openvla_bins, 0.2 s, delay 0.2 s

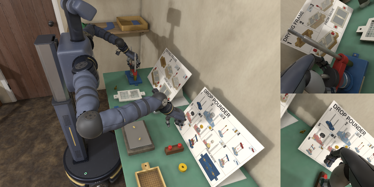R 176 159 919, -2 79 61, 96 -15 22, 40, tips 15 20 125, 24 75 126, 6 74 125, -10 40 66, -21 39 60. L -58 -230 1466, 3 68 74, -96 -19 20, 49, tips 15 -13 124, 24 -77 125, 6 -76 125, -10 -42 56, -22 -41 51. Base. Camera 837, 2 -79 -61

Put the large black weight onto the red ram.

133 149 119 122 147 143 143 128 128 128 128 128 128 128 128 128 128 128 128 128 128 128 128 128 128 128 128 128 144 128 132 128 128 125 128 128 125 128 128 128 128 128 128 128 128 128 128
